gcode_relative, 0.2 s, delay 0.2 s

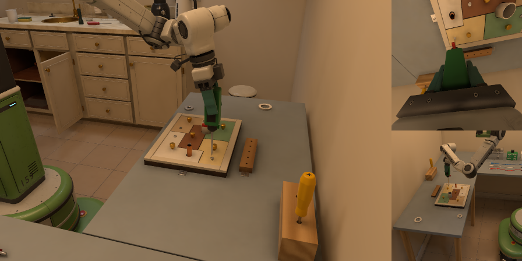R 763 -12 208, 26 0 -97, 1 100 0, 46. Base. Camera 918 -781 560, -23 84 -48, 97 26 0

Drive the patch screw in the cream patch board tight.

G91 G1 X0.4 Y0.1 Z-3.1 A0.0 B0.0 C0.0 S36.4
